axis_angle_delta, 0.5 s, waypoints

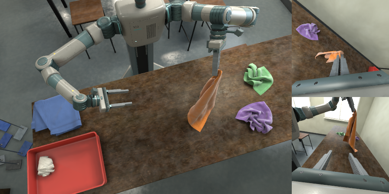R 560 -223 264, 0 93 -38, 100 0 0, 70. L 636 218 440, 58 -9 -81, 56 -68 47, 4. Base. Camera 1010 -205 1238, -40 8 -91, 27 96 -4

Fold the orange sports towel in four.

right position: 0.0 0.0 0.0
left position: -3.8 -1.6 8.2; rotation: -0.73 -0.02 0.68 15.5; gripper: 0.0
base: 0.0 0.0 0.0
